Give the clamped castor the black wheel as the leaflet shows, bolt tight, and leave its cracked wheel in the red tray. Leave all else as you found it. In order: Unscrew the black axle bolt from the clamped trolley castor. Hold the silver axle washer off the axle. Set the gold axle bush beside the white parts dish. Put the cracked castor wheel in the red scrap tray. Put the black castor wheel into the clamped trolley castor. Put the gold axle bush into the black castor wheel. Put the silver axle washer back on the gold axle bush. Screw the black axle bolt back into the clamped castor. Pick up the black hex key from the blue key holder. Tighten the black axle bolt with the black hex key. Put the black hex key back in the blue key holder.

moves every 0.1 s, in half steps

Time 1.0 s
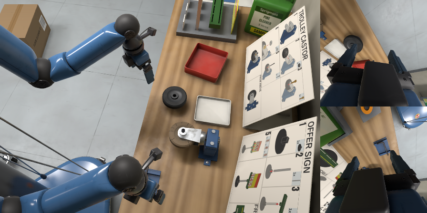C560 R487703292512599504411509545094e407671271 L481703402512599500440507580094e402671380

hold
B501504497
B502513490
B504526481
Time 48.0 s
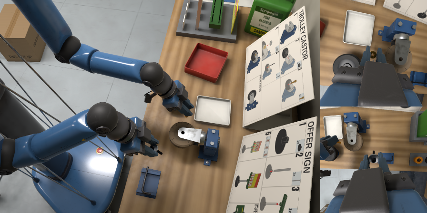C560 R493694323550587498496500400029e391674311 L525720369556582488479500402021e419673407

L502556518
L501542508
L500526504
L500512500
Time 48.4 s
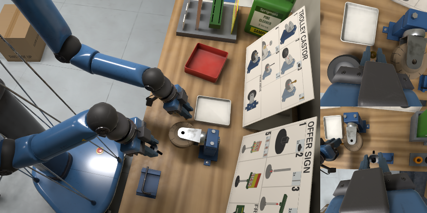C560 R493694322550587498496500400029e391674311 L525728371556582488479500402021e418673407

L500504500
hold
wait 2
L498502500
L498506500502500500500
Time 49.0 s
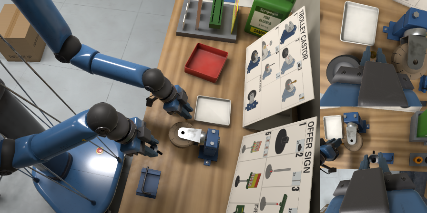C560 R493694322550587498496500400029e391674311 L525729371556582488479500402021e418673407

L500510500
L500510498500500502500
L500506498
L500504500
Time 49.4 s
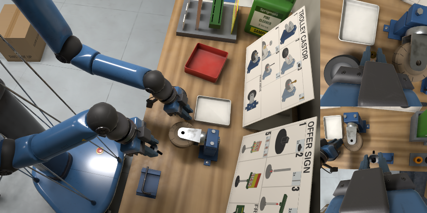C560 R493694322550587498496500400029e391674311 L525731370555582489479501402021e419673407

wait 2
L498500500500500500531
hold
L500500500
hold
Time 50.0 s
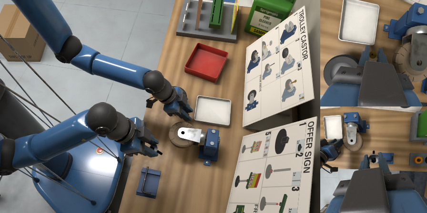C560 R493694322550587498496500400029e391674311 L525731370555582489479501402033e419673407

hold
hold
L498498500
L494492501
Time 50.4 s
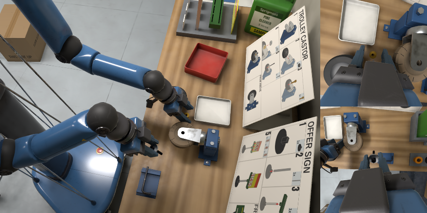C560 R493694322550587498496500400029e391674311 L525731370555582488479500402052e419673407

L488484501502500500500
L480476504506500497500
L470470503513504493500
L462474500528508483500
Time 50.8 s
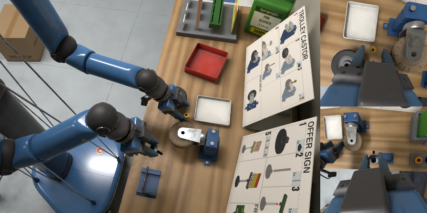C560 R493694322550587498496500400029e391674311 L520725371559581494477509403052e414674408

L456484499541512474500
L455492493553518466500
L455494489558524462500
L454494487558530460500
